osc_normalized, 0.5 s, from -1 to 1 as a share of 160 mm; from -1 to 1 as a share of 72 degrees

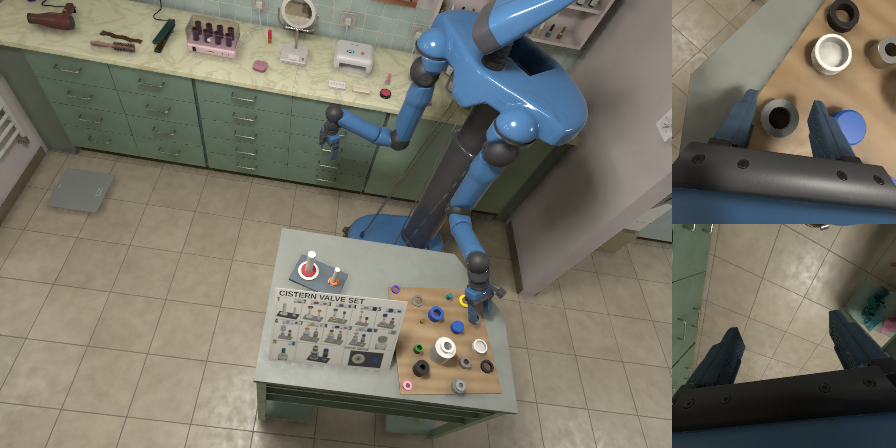R 335 -389 837, 0 0 -100, 0 100 0, 94. L 250 593 909, 2 61 -79, 100 -4 0, 57. Base. Camera 1170 714 2287, -38 -41 -83, -86 49 15

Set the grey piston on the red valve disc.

[0.000, 0.000, 0.000, 0.000, 0.000, 0.000, -1.00, 0.003, -0.003, -0.172, 0.004, -0.003, 0.004, -0.22, 0.000, 0.000, 0.000]
